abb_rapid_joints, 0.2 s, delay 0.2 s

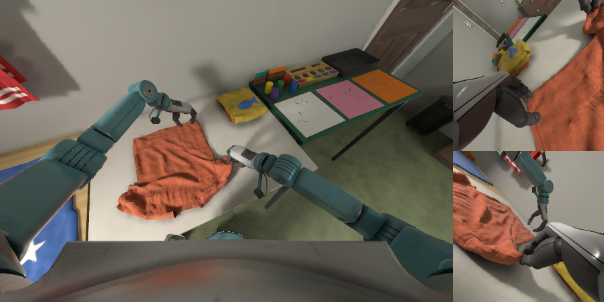R joints 22 33 -51 117 22 -38 11, 422 -19 832, 27 31 -91, 60 69 41, 0, tips 14 37 125, 21 50 126, 5 52 127. L joints 58 24 -43 59 70 -63 -50, 619 182 834, 7 4 -100, -46 89 0, 35, tips 15 -22 124, 21 -72 125, 4 -73 125. Torso joints 304. Base. Head 0 57. Camera 139 0 1345, 54 0 -84, 0 -100 0
T_ROB_R: MoveAbsJ [22.2,32.5,-50.5,116.5,22.2,-38.3,11.3], vmax, fine, tool0;
T_ROB_R: g_MoveTo 0.0;
T_ROB_R: Set_thumb [13.8,37.4,125.4];
T_ROB_R: Set_index [21.1,50.2,125.6];
T_ROB_R: Set_middle [4.7,52.3,126.5];
T_ROB_L: MoveAbsJ [58.2,23.7,-42.8,58.6,69.7,-63.4,-50.5], vmax, fine, tool0;
T_ROB_L: g_MoveTo 35.5;
T_ROB_L: Set_thumb [15.0,-21.7,124.2];
T_ROB_L: Set_index [20.9,-71.9,125.4];
T_ROB_L: Set_middle [4.5,-72.6,125.2];
Set_torso [303.9];
Set_base [0.0,0.0,0.0];
Set_head [0.0,57.3];

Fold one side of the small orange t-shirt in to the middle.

T_ROB_R: MoveAbsJ [22.2,32.5,-50.5,116.5,22.1,-38.3,11.3], vmax, fine, tool0;
T_ROB_R: Set_thumb [19.9,75.8,105.9];
T_ROB_R: Set_index [18.4,25.8,113.1];
T_ROB_R: Set_middle [4.9,38.8,119.1];
T_ROB_L: MoveAbsJ [65.7,12.7,-42.3,34.1,71.6,-59.1,-65.4], vmax, fine, tool0;
T_ROB_L: Set_thumb [15.2,-22.2,124.6];
T_ROB_L: Set_index [20.9,-72.1,125.4];
T_ROB_L: Set_middle [4.5,-72.2,125.3];
Set_head [-0.2,57.3];
